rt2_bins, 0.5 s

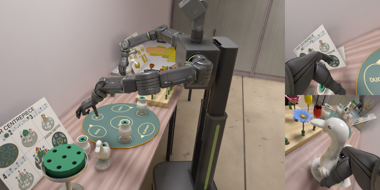R 423 -506 93, -12 -19 -98, 33 92 -22, 63, tips 14 0 105, 17 73 105, 3 78 105, -11 77 102, -24 71 92. L 619 170 138, 1 0 -100, -99 -11 -1, 80, tips 12 7 104, 20 -85 106, 5 -86 105, -8 -34 56, -17 -33 50. Base. Camera 423 1286 864, -7 -88 -48, -100 6 3

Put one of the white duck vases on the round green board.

0 112 213 149 130 129 157 103 126 128 128 128 128 128 128 128 128 128 127 128 128 128 128 128 128 128 128 128 128 0 128 128 128 128 128 128 128 128 128 128 128 128 128 128 128 128 128 128
